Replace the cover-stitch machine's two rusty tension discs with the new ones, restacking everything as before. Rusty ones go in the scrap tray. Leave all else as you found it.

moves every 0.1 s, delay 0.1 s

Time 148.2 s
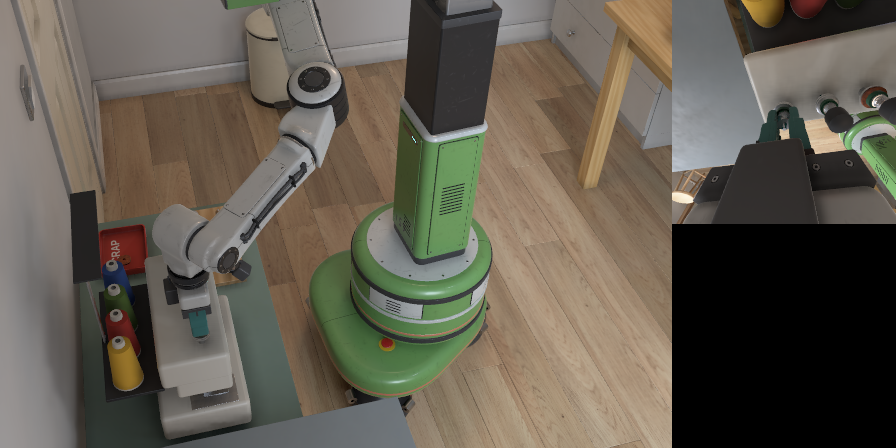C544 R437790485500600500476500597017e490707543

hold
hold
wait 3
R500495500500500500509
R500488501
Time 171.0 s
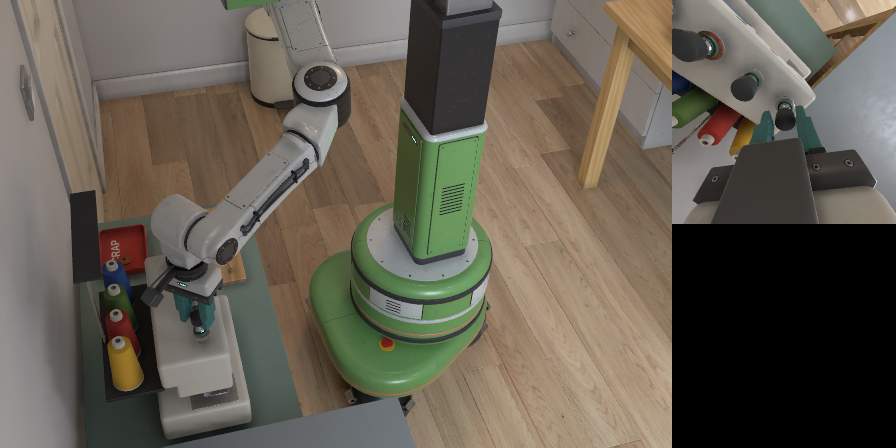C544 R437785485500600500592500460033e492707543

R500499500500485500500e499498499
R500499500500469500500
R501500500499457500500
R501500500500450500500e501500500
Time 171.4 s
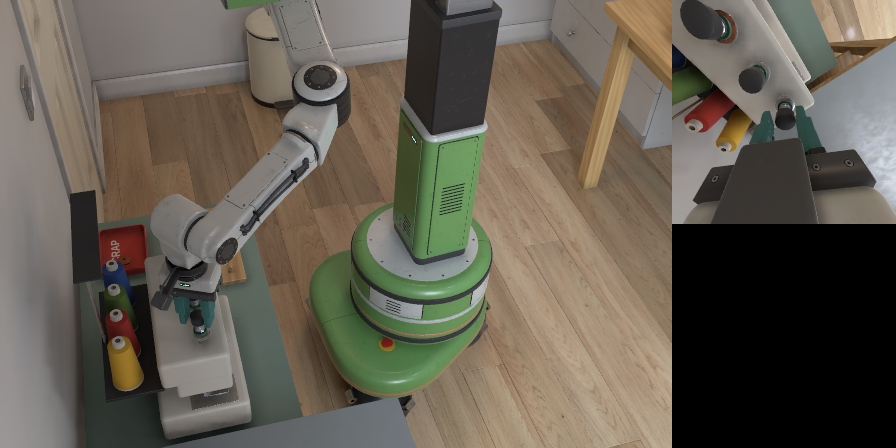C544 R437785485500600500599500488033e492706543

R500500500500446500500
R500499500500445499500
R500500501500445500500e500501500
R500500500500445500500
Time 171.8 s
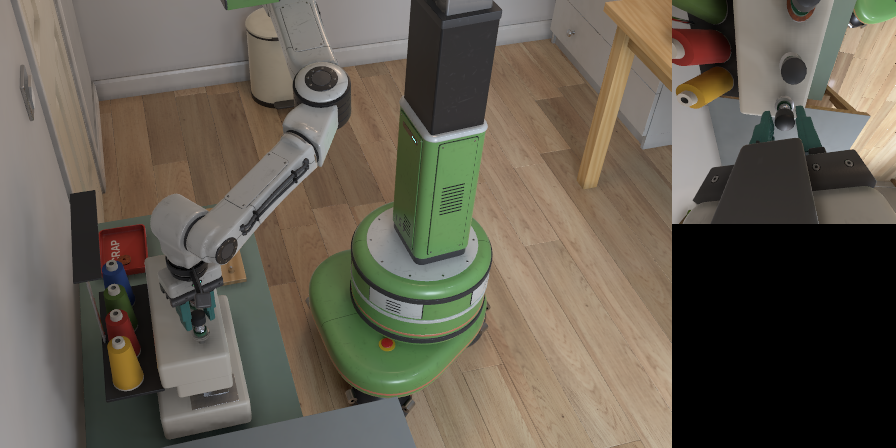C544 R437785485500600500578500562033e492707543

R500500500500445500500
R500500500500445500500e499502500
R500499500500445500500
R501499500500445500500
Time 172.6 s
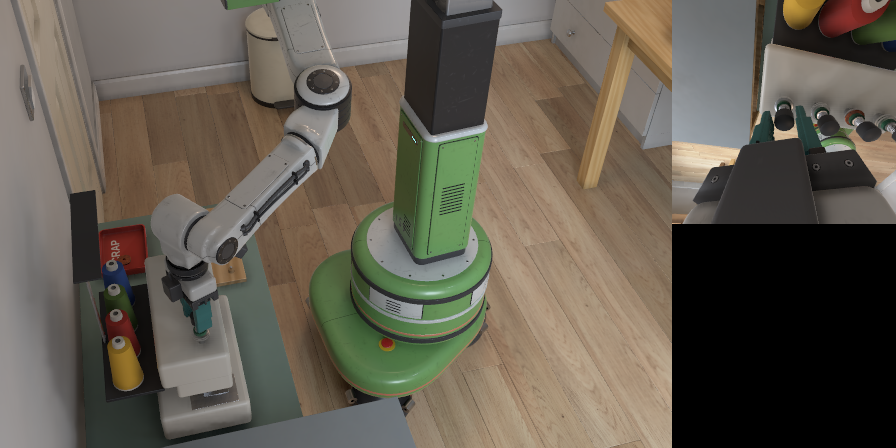C544 R437785485500600500434500575033e492709544

R500500500500445500500
R500500500500445500500
R501500500500445500500e501502501
R501499500500445500500
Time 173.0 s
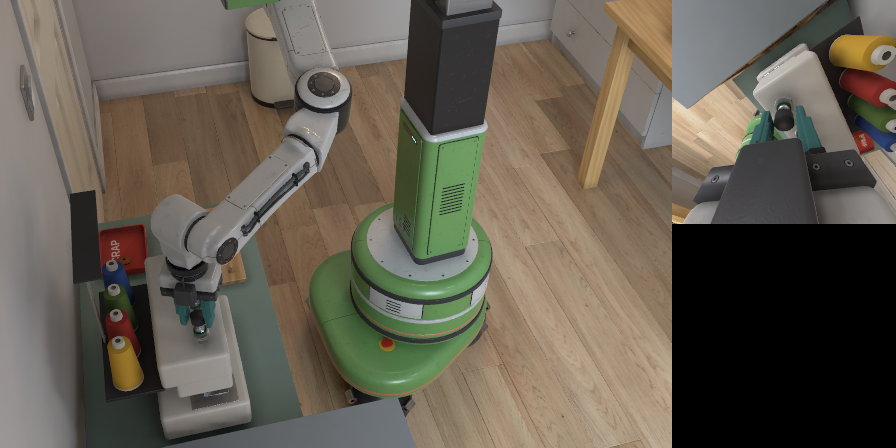C544 R437785485500600500400500504033e492710544

R500499500500445500500
R500500501500445500500e500502501
R500500500500445500500
R500499500500445500500
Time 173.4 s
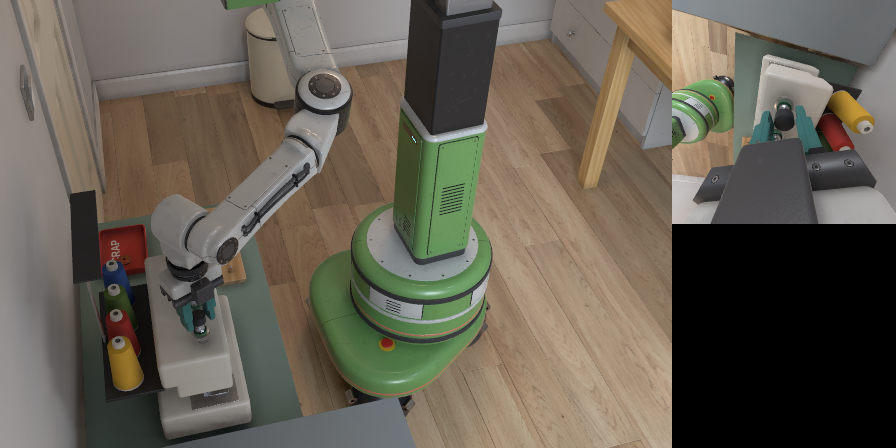C544 R437785485500600500428500431033e492711544

R500500500500445500500e500503501
R500500500500445500500
R500499500500445500500
R500500501500446500500e501503501
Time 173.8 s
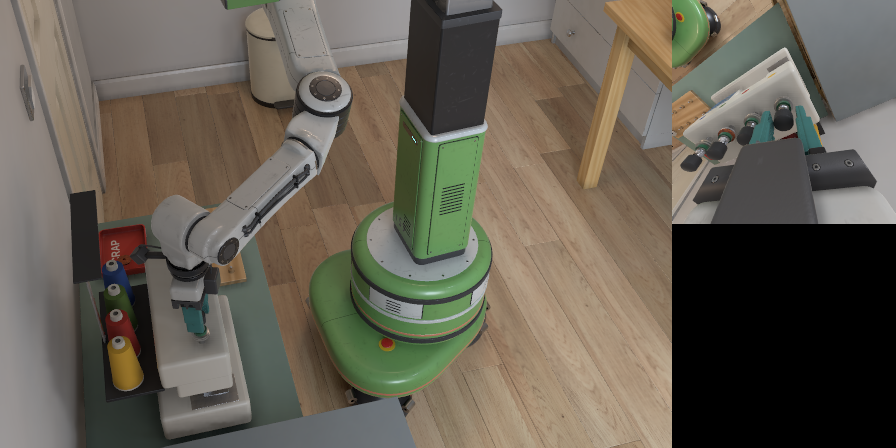C544 R437785485500600500500500400033e492713545

R500499500499453500500
R501499500499462500500
R500499500500478500500
hold
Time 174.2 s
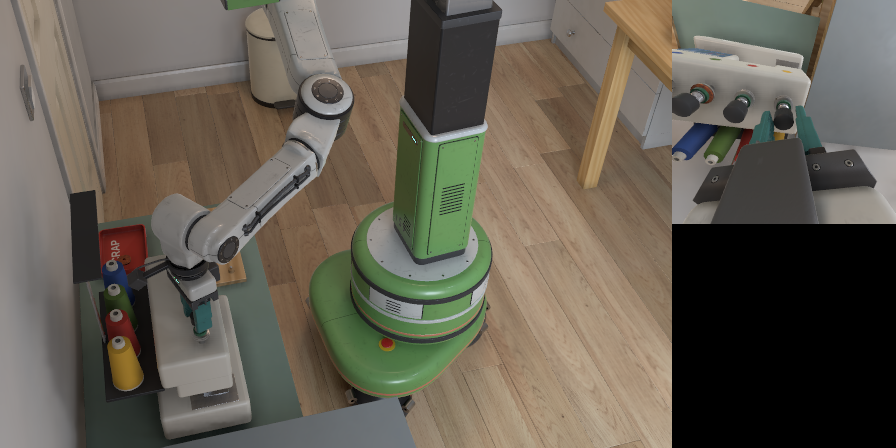C544 R437784485500600500559500419033e492714545

R500500500500499500500
hold
hold
R500500500500500500467
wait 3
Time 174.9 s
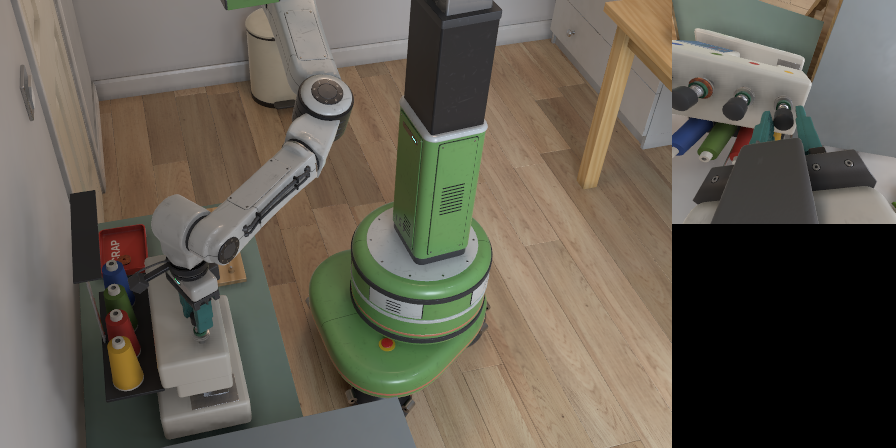C544 R437785485500600500562500421033e492715545

hold
hold
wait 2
R501500500500515500500
R501500500500530500500e500494498
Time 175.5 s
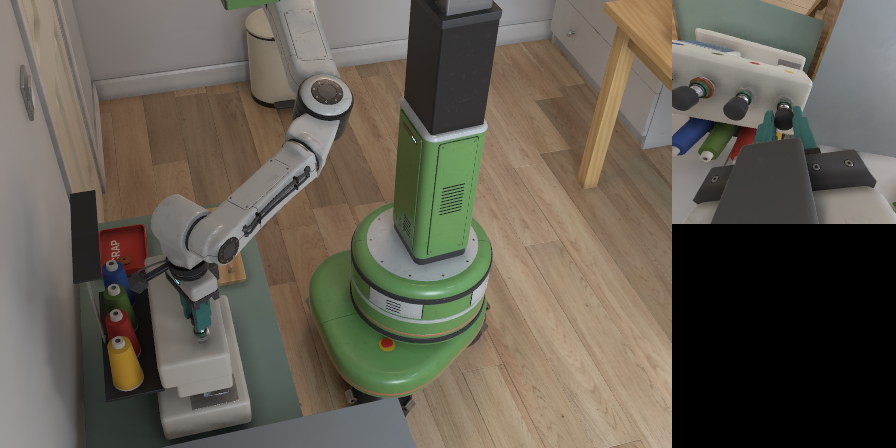C544 R437785485500600500561500421026e492715545

R501500500500543500500
R501500500500551500500
R501500500500555500500
R501500500500555500500e501495499
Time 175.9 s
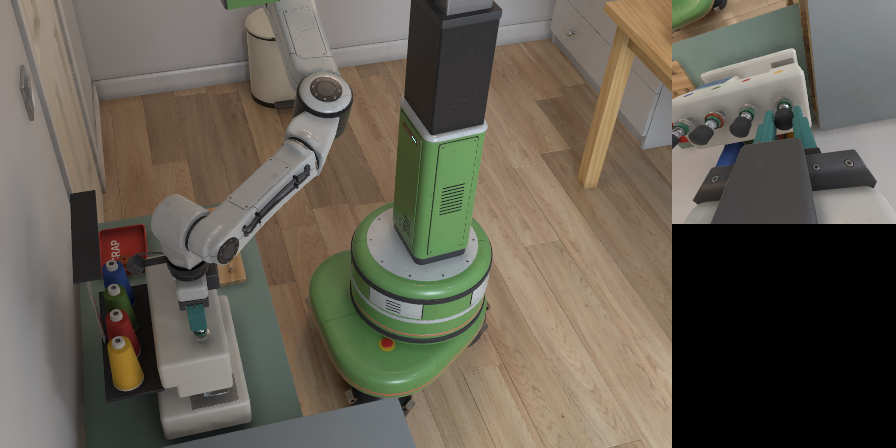C544 R437785485500600500509500400026e492713545

R502500499500555500500
R502500499500556500500
R502500499500556500500e501495499
R501500499500555500500
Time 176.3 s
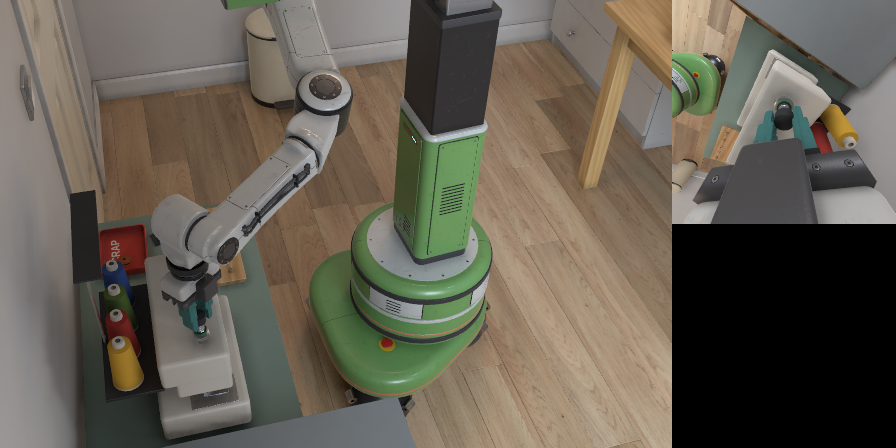C544 R437785485500600500434500425026e492712545

R501500499500555500500
R501500499499555500500e500497499
R501500499499555500500
R501500498500555500500e499496499
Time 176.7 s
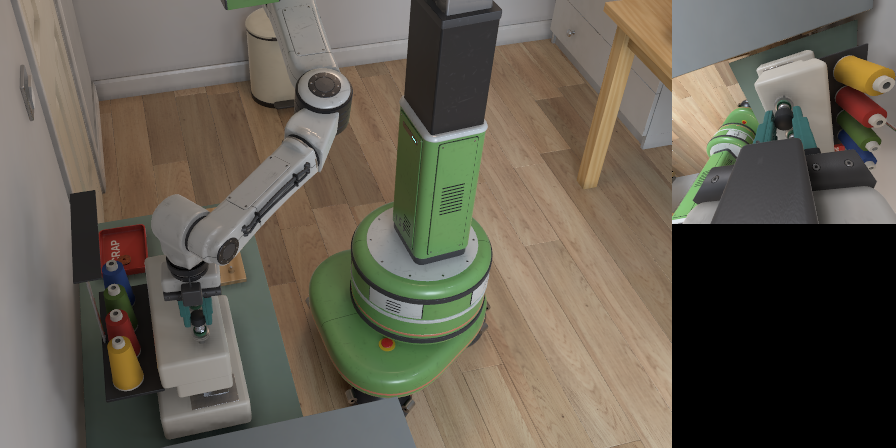C544 R437785485500600500400500496026e492710544

R501500498500556500500
R501500498499556500500e501495499
R501500498499555500500
R501500498500555500500
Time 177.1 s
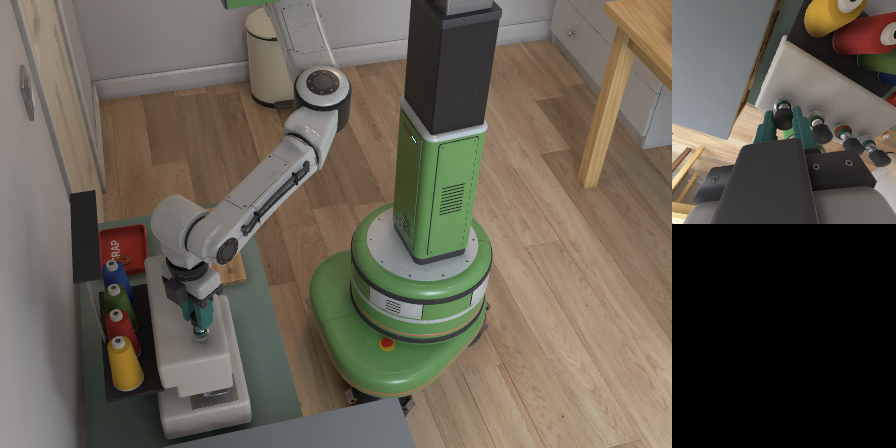C544 R437785485500600500428500570026e492709544

R501500498500556500500e499498499
R500500498500556500500
R500500499500555500500
R500500499500555500500e499498499
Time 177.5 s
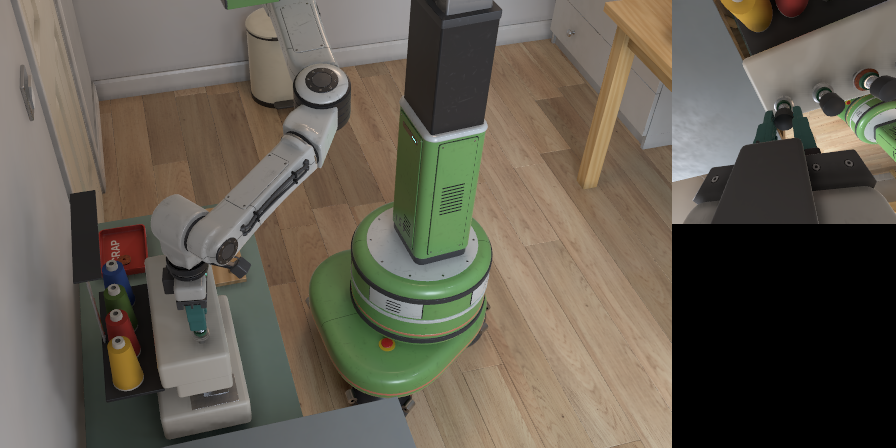C544 R437785485501600500501500600026e492708543

R500500499500555500500
R500500499500556500500e500495499
R500500499501556500500
R500500499501555500500
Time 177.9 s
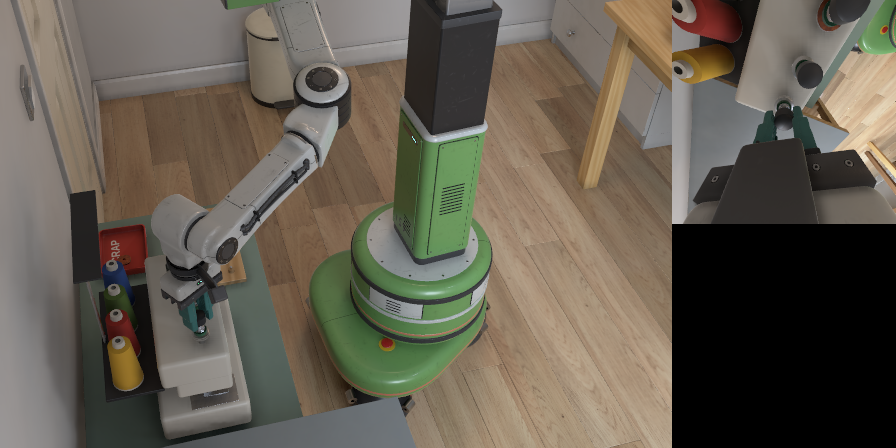C544 R437785485500600499573500569026e492707543

R500500499500555500500
R500500499500554500500e499497499
R500500499500548500500
R500500500500538500500
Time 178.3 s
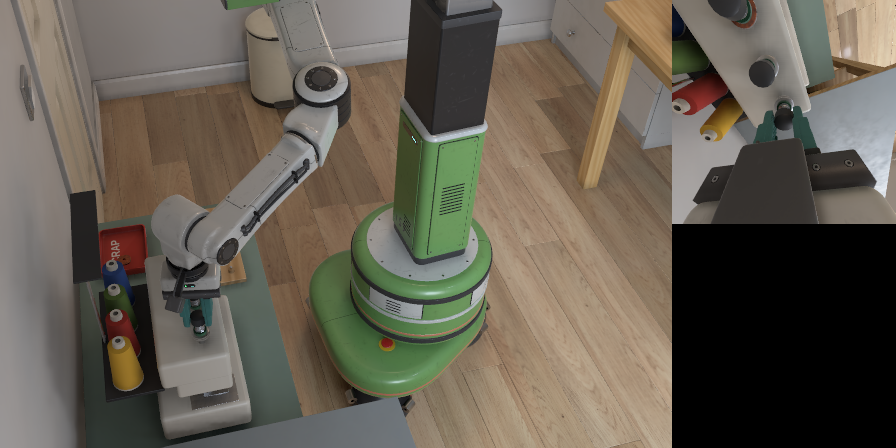C544 R437785485500600500600500496026e492707543

R500500500500522500500
hold
R501500499500502500500
hold
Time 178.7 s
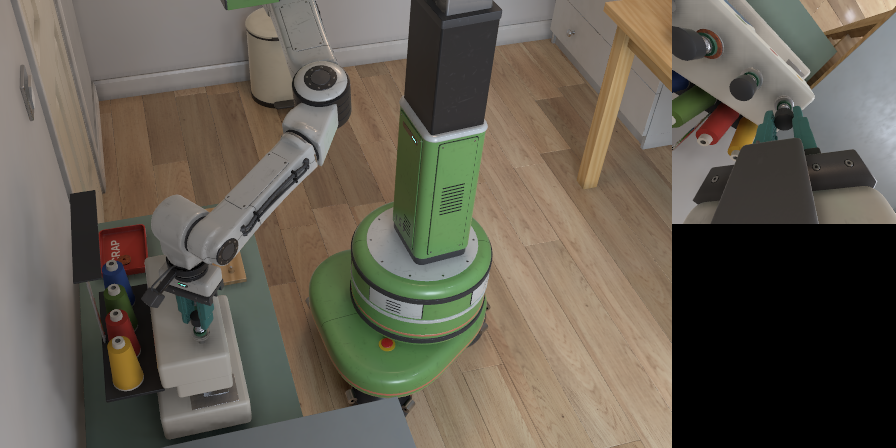C544 R437785485500600500592500461026e492707543

hold
R500500500500500500510
R500500500500500500508
hold
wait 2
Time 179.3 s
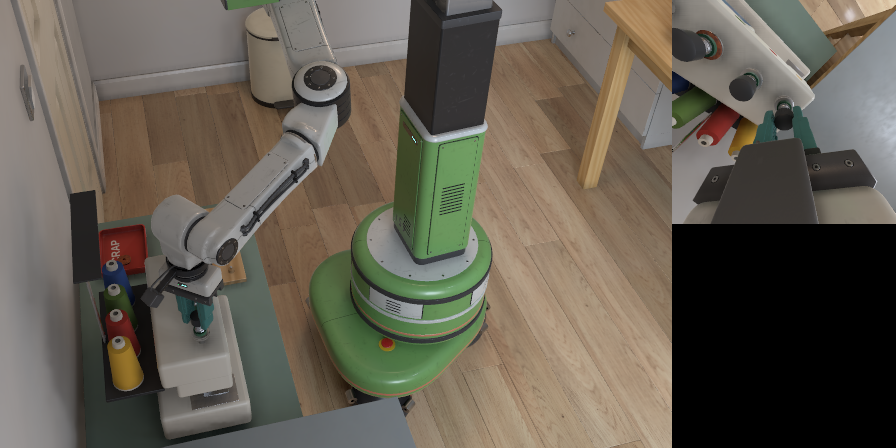C544 R437785485500600500592500460026e492707543

R500500500
hold
hold
R500499500500485500500
R500500500500469500500e500498500
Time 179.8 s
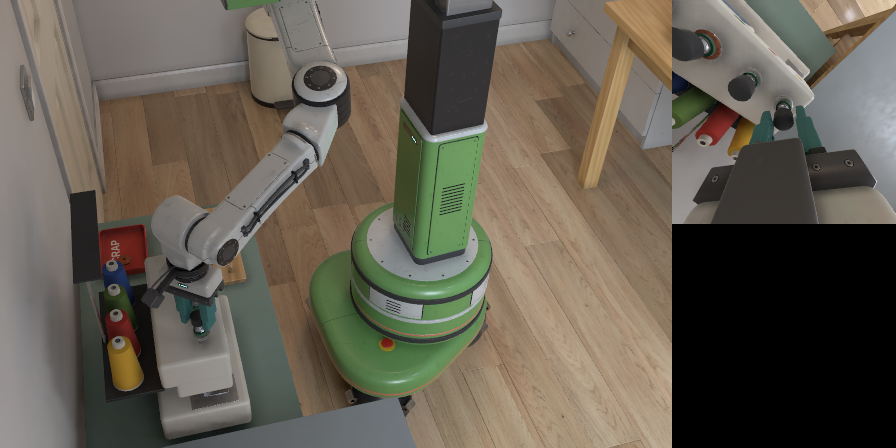C544 R437785484500600500593500462034e492707543

R500500501500457500500
R500499501500450500500
R500499500500446500500e500501500
R500500500500445500500
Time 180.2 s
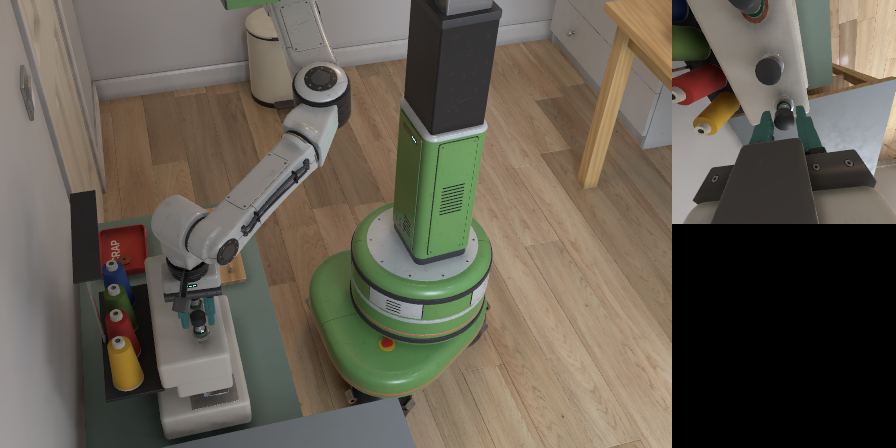C544 R437785485500600500596500527034e492707543

R500500500500445500500
R500500501500445500500e500501500
R500499500500445500500
R500499500500445500500
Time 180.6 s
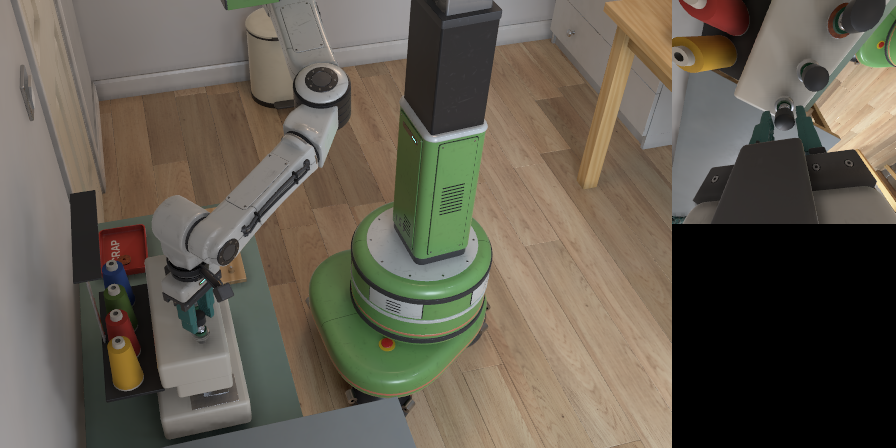C544 R437785485500600500547500588034e492708543

R500500500500445500500e499502500
R500500501500445500500
R500499501500445500500
R500500501500445500500e500501500
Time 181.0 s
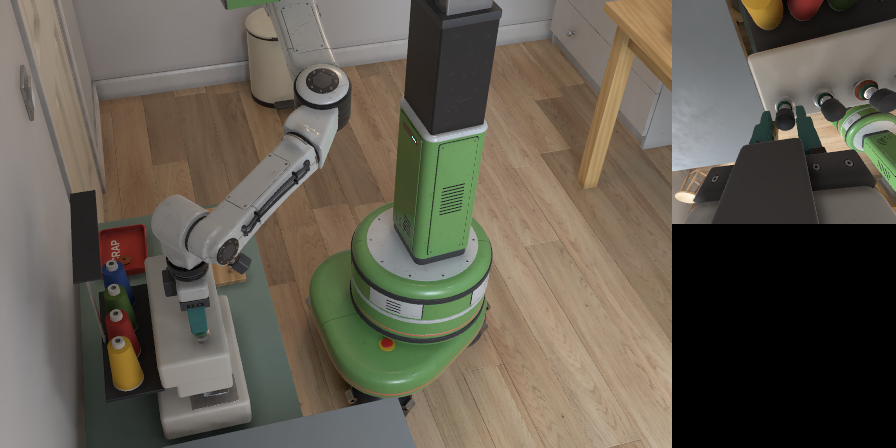C544 R437785485500600500469500595034e492708544

R500499500500445500500
R500499500500445500500
R500500500500445500500e499502500
R500500500500445500500
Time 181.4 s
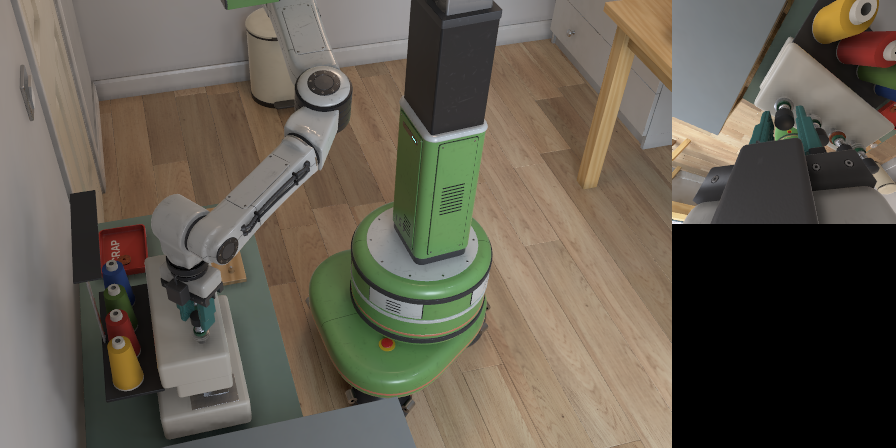C544 R437785485500600500410500543034e492710544

R500499500500445500500
R500500501500445500500e500503501
R500500501500445500500
R500499500500445500500e499502500
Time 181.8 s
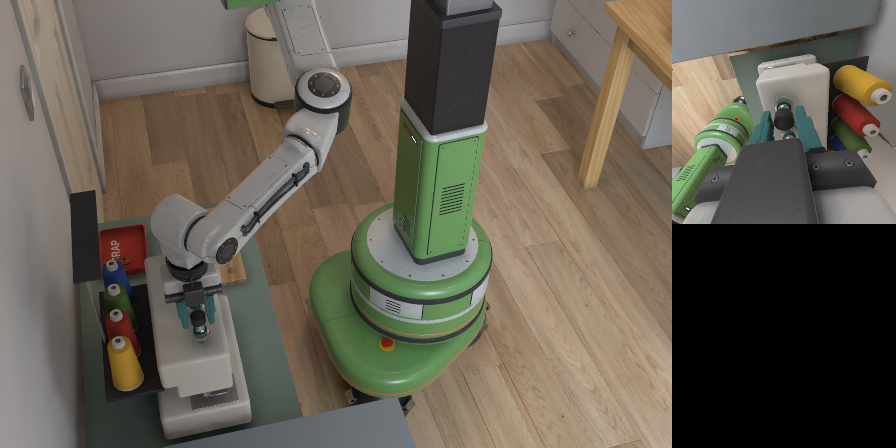C544 R437785485500600500407500465034e492711544

R500499500500445500500
R500499500500445500500e500502501
R500500501500445500500
R500500500500445500500
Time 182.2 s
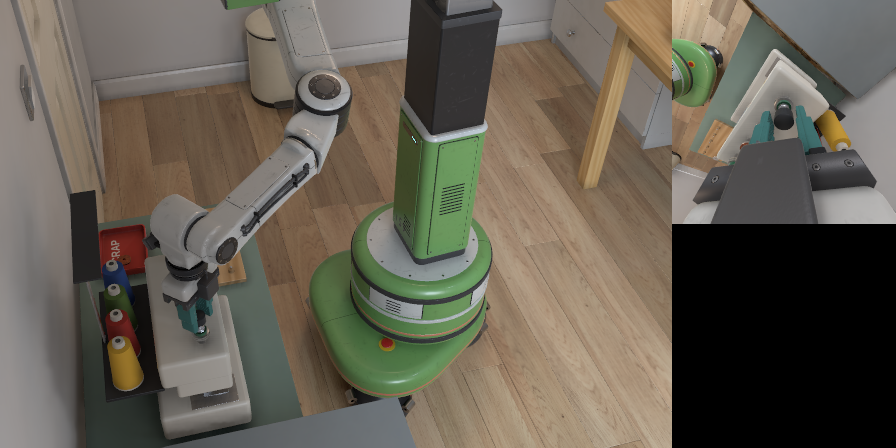C544 R437785485500600500461500408034e492712544

R500500500500445500500e500503501
R500499500499446500500
R500499500499453500500
R500500501500462500500
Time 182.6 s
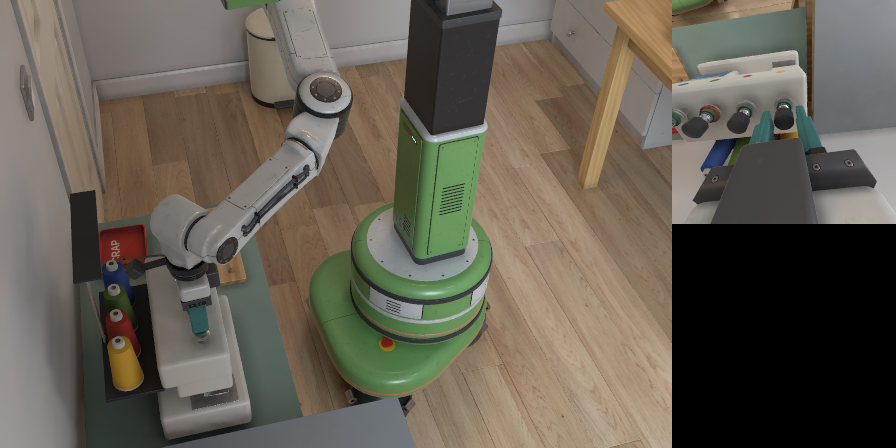C544 R437785485500600500538500408034e492713545

R500500501500478500500e500500500
R500500500
R500499500500499500500
R500500500
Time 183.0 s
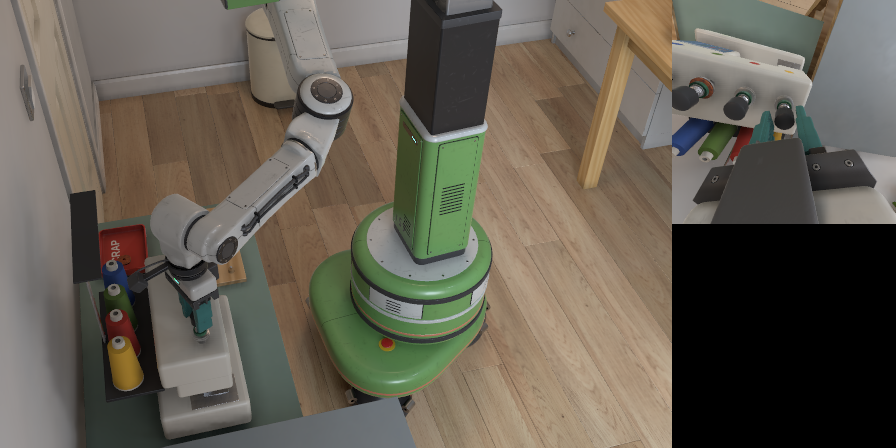C544 R437785485500600500562500421034e492714545

hold
R500500500500500500466
hold
hold
hold
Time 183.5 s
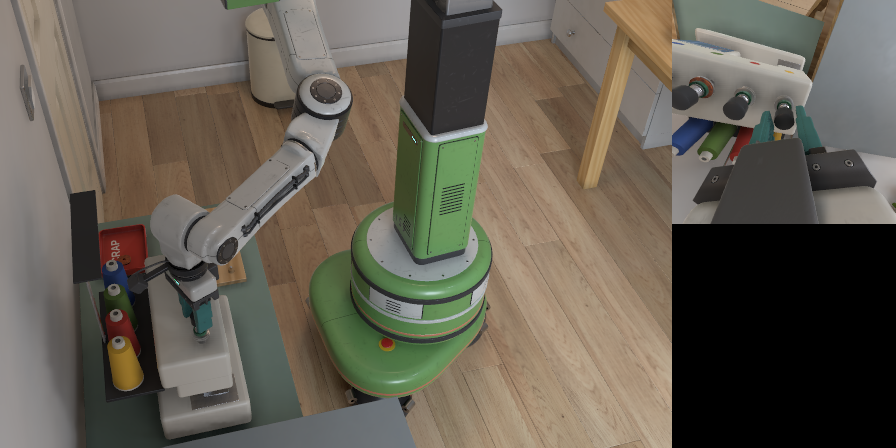C544 R437785485500600500562500421034e492714545

hold
hold
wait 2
R500499501500515500500
R500500501500531500500
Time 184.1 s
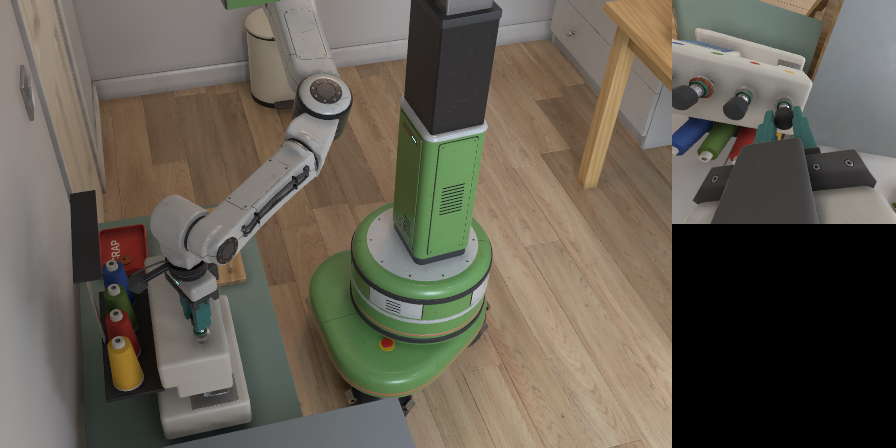C544 R437785485500600500562500421026e492714545

R500500501500543500500e501496499
R501500501500551500500
R501500501500555500500
R501500501500555500500e502495499
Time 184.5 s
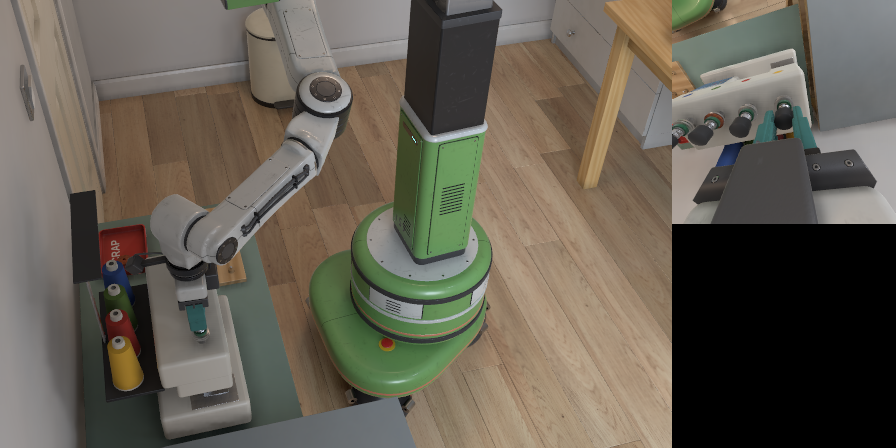C544 R437785485500600500508500400026e492713545

R501500501500555500500
R501500500500555500500
R501500500500555500500e500497499
R501500500500555500500
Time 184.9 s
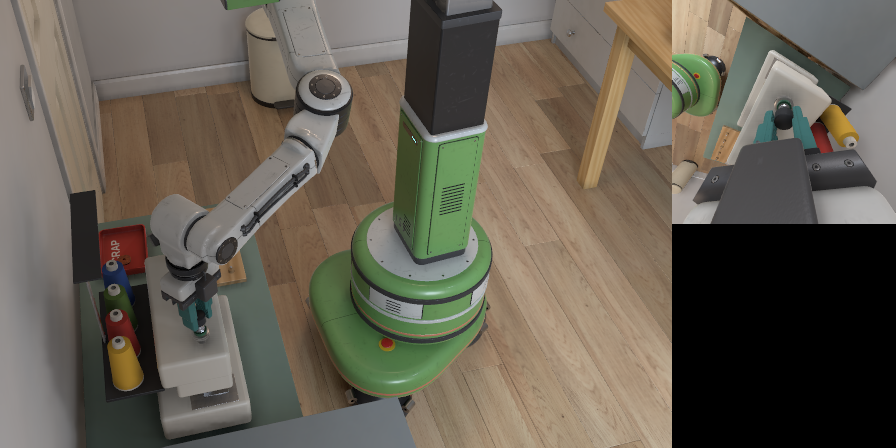C544 R437785485500600500434500425026e492712544

R501500500500555500500e501495499
R501500500500555500500
R501500500500555500500
R501500500500555500500e500497499
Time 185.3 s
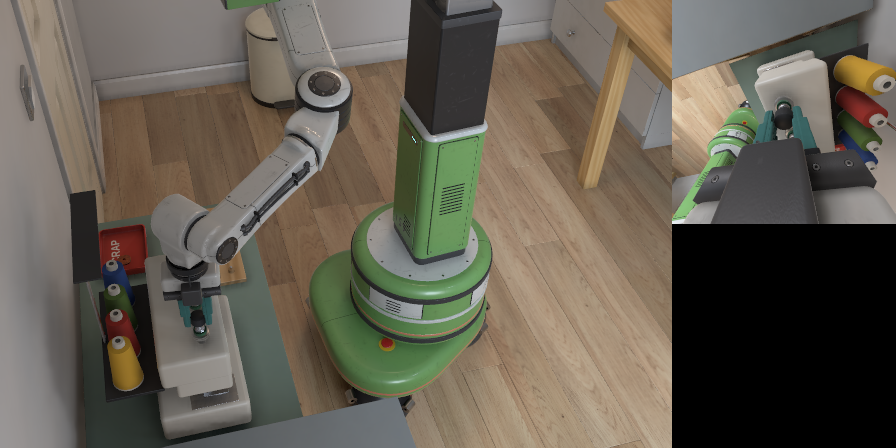C544 R437785485500600500400500496026e492710544

R501500500500555500500
R501500499500555500500
R500500499500555500500e499495498
R500500499500555500500
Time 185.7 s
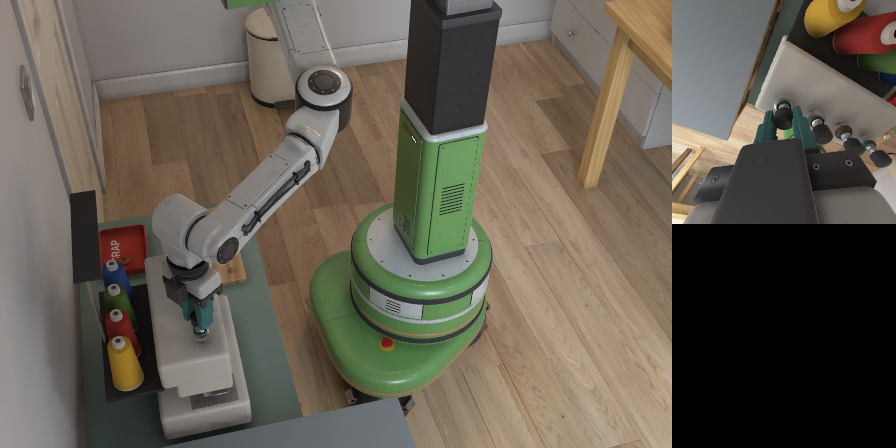C544 R437785485500600500428500570026e493709544

R500500499500555500500
R500500499500555500500
R500500500500555500500e498497498
R500500500500556500500
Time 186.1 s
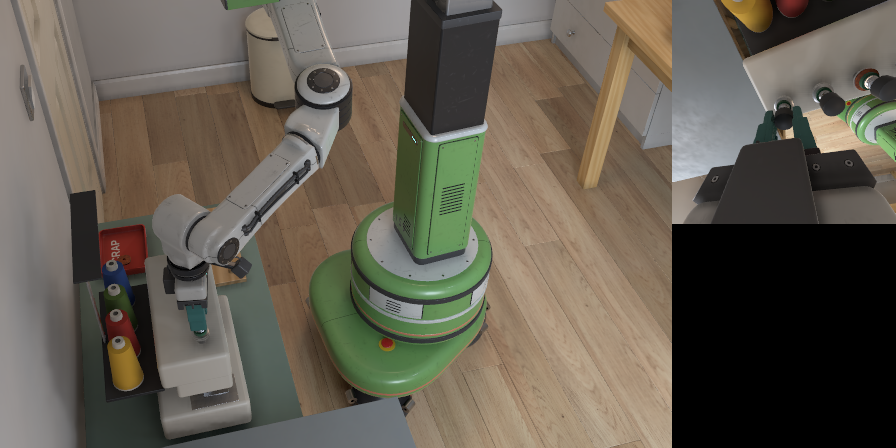C544 R437785485500600500501500600026e493708544

R500500500500556499500
R500500500500555499500e498498499
R499500500500555500500
R499500500500555500500e498496498
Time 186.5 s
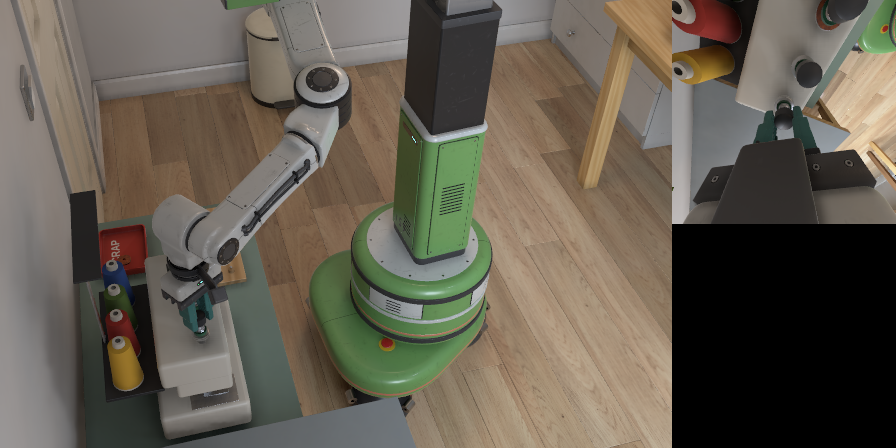C544 R437785485500600500573500568026e492707543

R500500500500555499500
R500500500500554499500
R500500501500547500500
R500500501500538500500e500496499
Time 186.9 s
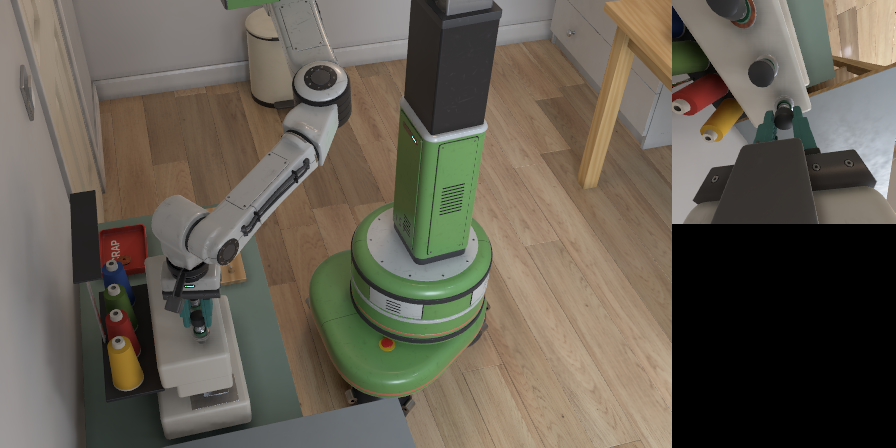C544 R437785485500600500600500495026e492707543

R500500501500522499500
R500500501500508499500
hold
hold
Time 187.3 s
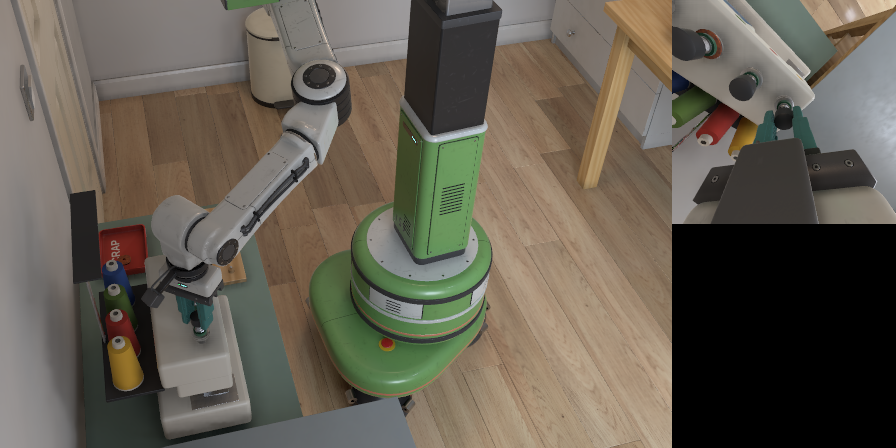C544 R437785485500600500592500460026e492706543

R500500501500500500510
R500500501500500500508
hold
hold
hold
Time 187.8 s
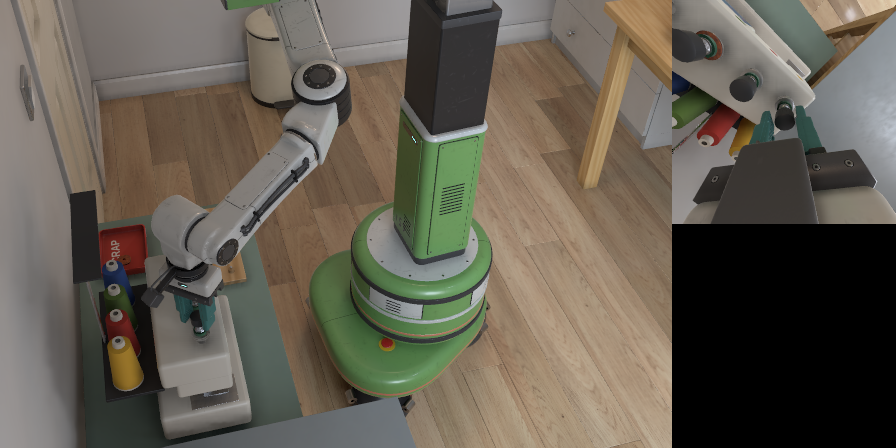C544 R437785485500600500592500460034e492706543

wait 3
R500500500500486500500
R500500500500470500500
R500500500500457500500
R501499500500450499500
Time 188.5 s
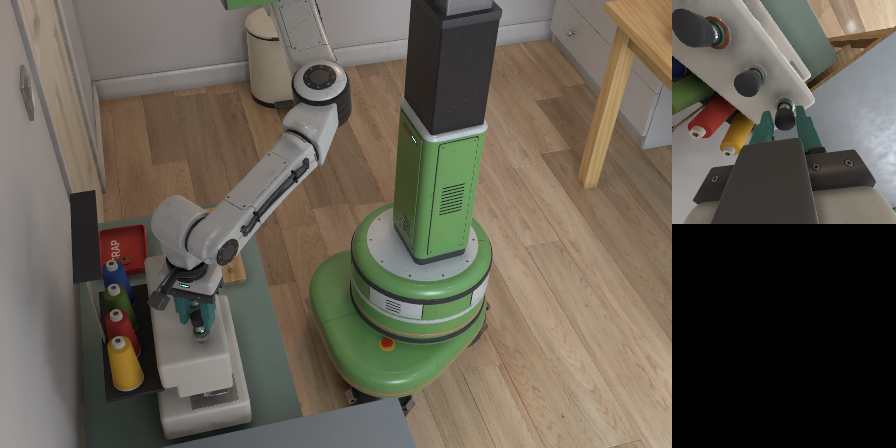C544 R437785485500600500598500480034e492706543

R500499500500446499500e499499500
R500500500500446500500
R500500500500446500500
R501500500500446500500e501501501
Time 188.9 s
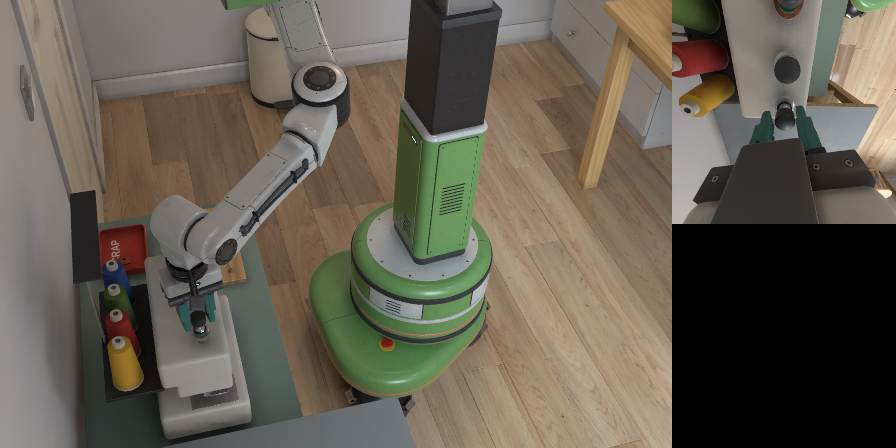C544 R437785485500600500585500553034e492707543

R500499500500445500500
R500499500500445500500
R500500500500446500500e500501500
R500500500500446500500
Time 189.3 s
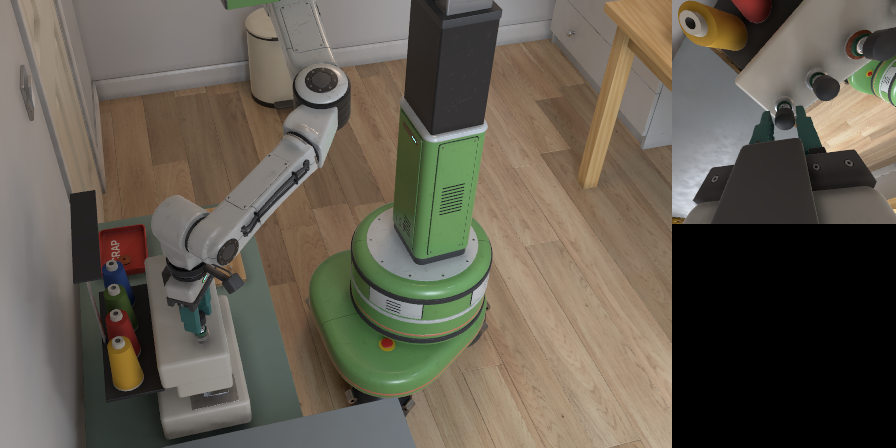C544 R437785485500600500521500598034e492708543

R500499500500446500500
R500500501500446500500e500501500
R500500500500445500500
R500499500500445500500
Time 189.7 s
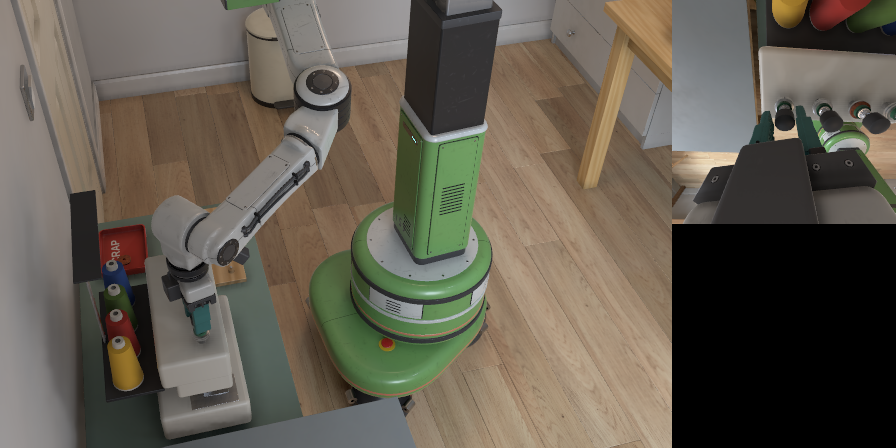C544 R437785485500600500445500583034e492709544

R500500500500446500500
R500499500500446500500e499502500
R500500500500446500500
R500499500500446500500e500500500
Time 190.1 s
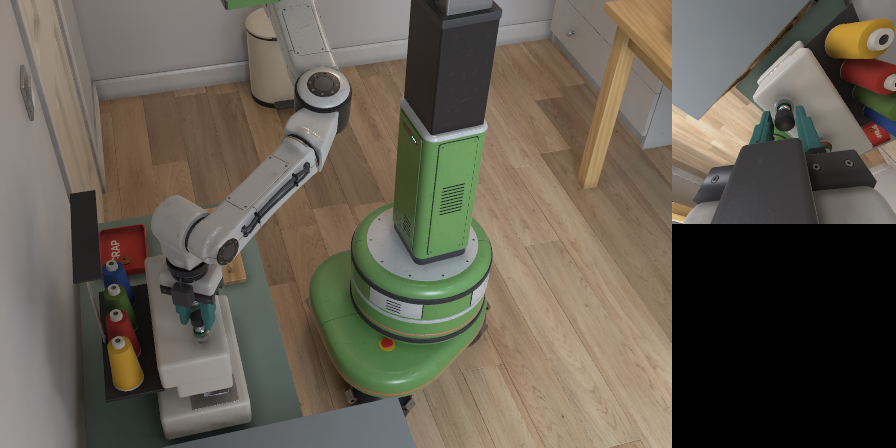C544 R437785485500600500402500519034e492710544

R500500501500445500500
R500499500500445500500
R500500501500446500500e500503501
R501500500500446500500
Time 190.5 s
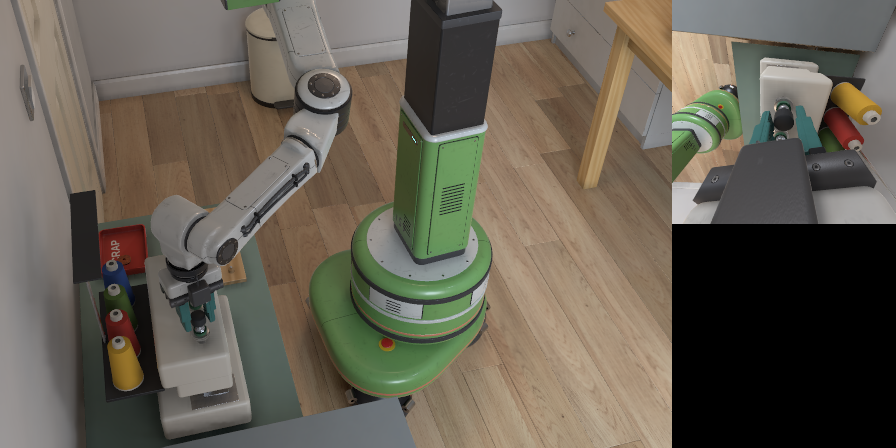C544 R437785485500600500418500442034e492711544

R500500500500446500500e500502501
R500500500500445500500
R500499500500446500500
R500500500500447500500e501502502
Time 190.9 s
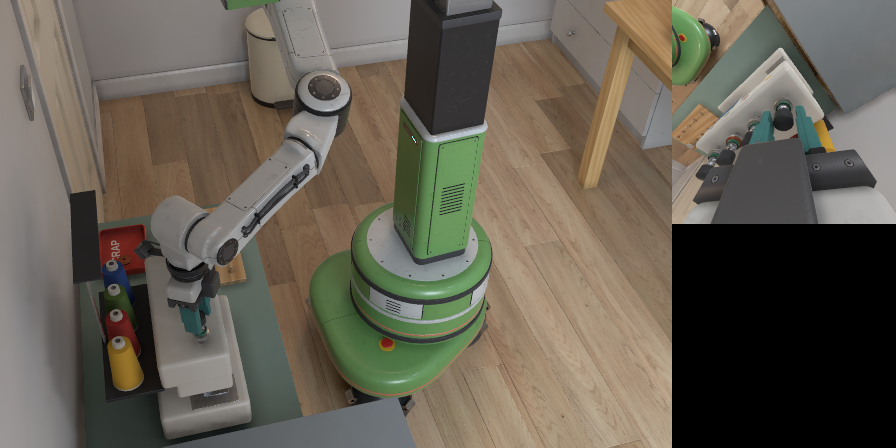C544 R437785484500600500484500401034e492713545

R500500500500453500500
R500499500499463500500
R500499501500479500500
R500499500500492500500
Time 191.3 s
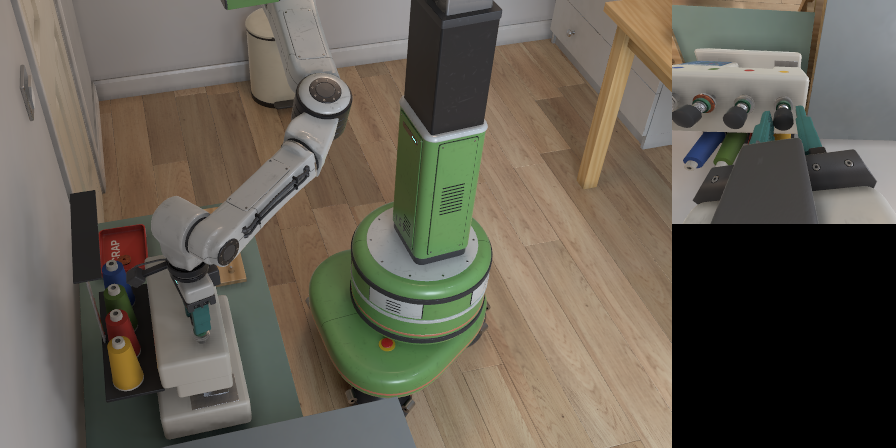C544 R437785484500600500550500413034e492714545

R500500500
hold
R500500501500501500466
hold
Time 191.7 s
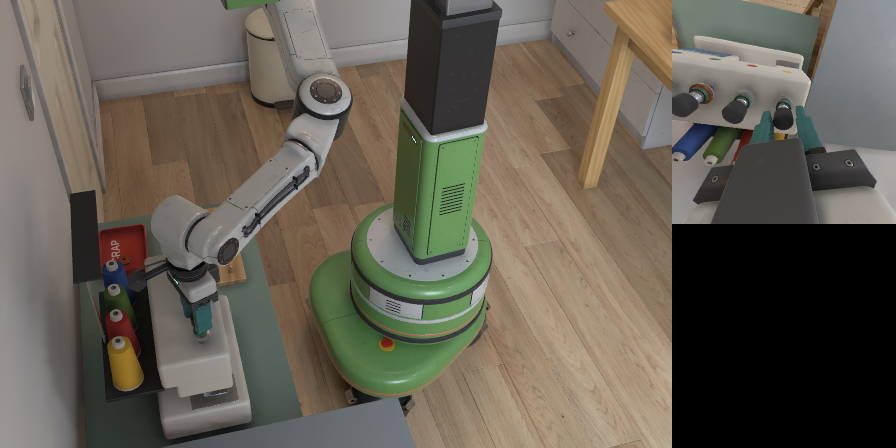C544 R437785484500600500556500417034e492714545

R500500500500500500500
hold
hold
hold
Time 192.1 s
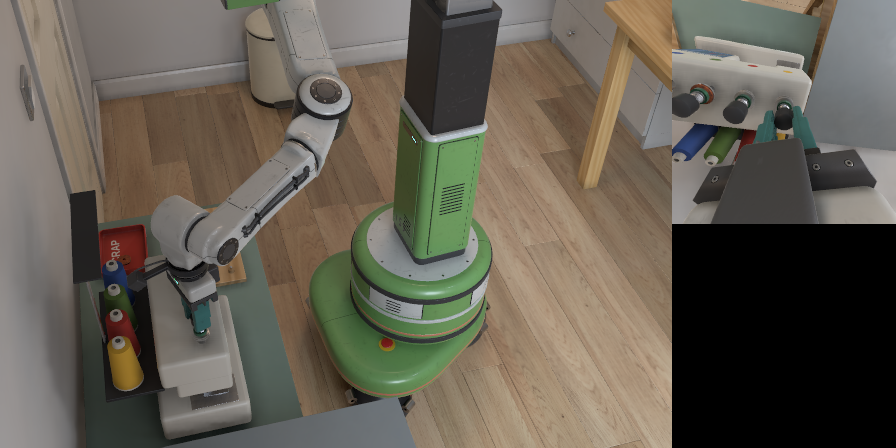C544 R437785485500600500556500417025e492714545

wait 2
R501500500500514500500
R501500500500529500500e501496499
R501500500500541500500
R501500500500548500500
